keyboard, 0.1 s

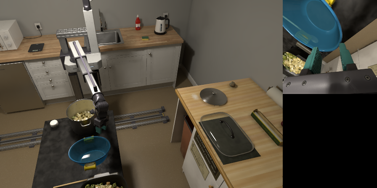R -274 1037 799, -14 96 -23, 46 27 84, 42. Base. Camera 2107, 0 67 75, 100 0 0

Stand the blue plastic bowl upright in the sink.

> d1 s1
